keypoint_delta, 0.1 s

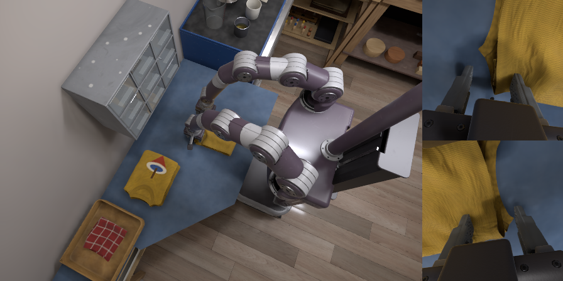R -36 1161 544, -10 100 -1, -92 -9 38, 62. L -87 1170 425, -5 100 7, 93 7 -37, 56. Base. Camera 1957, 0 94 33, 100 0 0

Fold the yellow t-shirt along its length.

R495491501504497500512502497 L498501502506498495505502496
